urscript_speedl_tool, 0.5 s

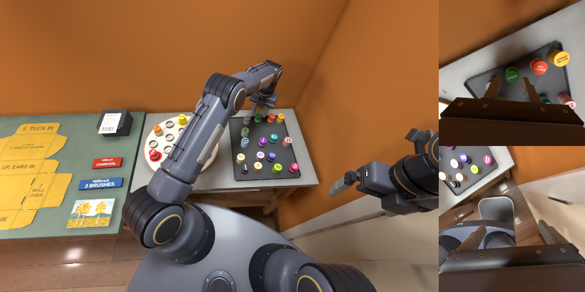R 320 416 113, 0 100 0, 93 0 -38, 110. L 190 657 594, 0 100 0, 90 0 -44, 44. Base. Head 22 58. Camera 729, 0 85 53, 100 0 0

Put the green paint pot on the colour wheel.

speedl(in_tool([0.000, 0.000, 0.000, 0.00, 0.00, 0.00]), a=5) # right
rq_move(0) # right
speedl(in_tool([0.000, 0.002, 0.067, 0.00, 0.00, 0.02]), a=5) # left
rq_move(203) # left
set_base([0.000, 0.000, 0.000])
set_head([0.00, 0.00])
